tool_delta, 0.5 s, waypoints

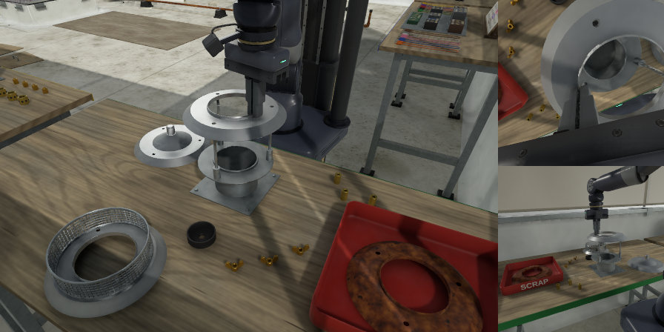R 12 290 572, 0 100 1, -77 -1 64, 2. Base. Camera 507, 0 60 80, 100 0 0

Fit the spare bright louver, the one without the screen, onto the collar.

R501499553500500500498 B500500500
